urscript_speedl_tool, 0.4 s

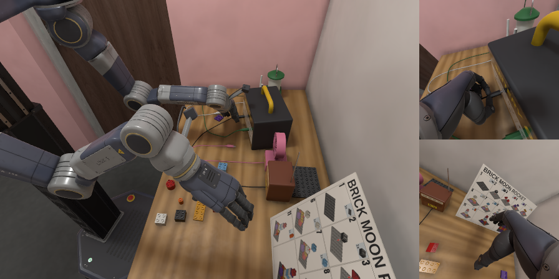R -6 456 243, 0 100 0, 94 0 -34, 96, tips 15 -12 123, 21 106 124, 4 106 125, -13 107 122, -28 104 102. L 78 652 744, 40 92 -6, 9 -10 -99, 0, tips 17 -37 106, 20 -54 108, 6 -45 63, -10 -43 56, -22 -42 51. Base. Camera 693, -5 72 69, 100 7 0

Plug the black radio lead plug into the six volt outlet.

speedl(in_tool([0.000, 0.000, 0.000, 0.00, 0.00, 0.00]), a=5) # right
rq_move(0) # right
set_thumb([0.000, 0.000, 0.000]) # right
set_index([0.000, 0.000, 0.000]) # right
set_middle([0.000, 0.000, 0.000]) # right
set_ring([0.000, 0.000, 0.000]) # right
set_little([0.000, 0.000, 0.000]) # right
speedl(in_tool([0.010, 0.007, 0.004, 0.00, 0.00, 0.00]), a=5) # left
rq_move(255) # left
set_thumb([0.000, 0.000, 0.000]) # left
set_index([0.000, 0.000, 0.000]) # left
set_middle([0.000, 0.000, 0.000]) # left
set_ring([0.000, 0.000, 0.000]) # left
set_little([0.000, 0.000, 0.000]) # left
set_base([0.000, 0.000, 0.000])
